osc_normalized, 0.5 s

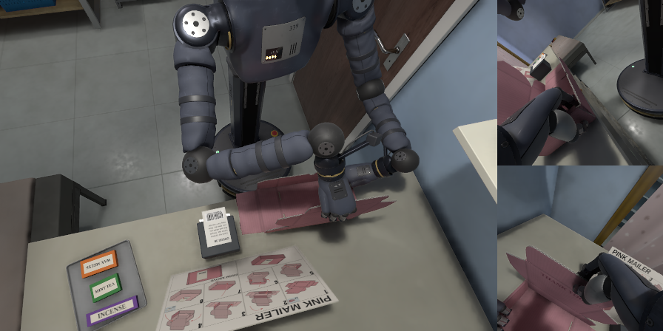R 572 -20 1084, 5 20 -98, 99 -11 2, 0, tips 16 40 124, 21 53 125, 6 52 124, -13 51 121, -27 51 109. L 469 151 855, -1 -4 -100, 30 95 -4, 12, tips 17 -37 123, 21 -64 125, 4 -63 124, -13 -62 121, -28 -63 109. Base. Camera 634 -320 1739, -35 17 -92, 36 93 4

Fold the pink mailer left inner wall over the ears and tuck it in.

[0.000, 0.000, 0.000, 0.000, 0.000, 0.000, 1.00, -0.008, -0.003, -0.001, 0.000, 0.000, 0.000, 0.000, 0.000, 0.000, 0.000, 0.000, 0.000, 0.000, 0.000, 0.000, -0.001, -0.004, 0.001, 0.041, -0.011, 0.000, 0.70, -0.011, 0.045, 0.015, 0.000, 0.026, 0.001, 0.000, 0.016, 0.007, 0.000, 0.022, 0.001, -0.001, 0.038, 0.000, 0.000, 0.000, 0.000]
